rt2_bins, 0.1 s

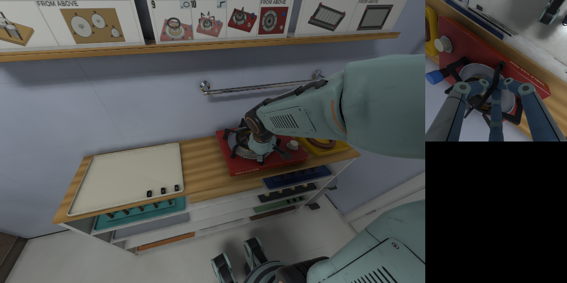R 341 -154 131, 18 -36 -91, 21 92 -32, 4, tips 0 -14 147, 7 4 144, -6 4 145. Base. Head -23 45. Camera 58 179 584, 65 -27 -71, -39 -92 0

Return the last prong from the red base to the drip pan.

0 128 128 127 128 128 128 253 128 128 128 128 128 128 128 128 128 128 128 128 128 128
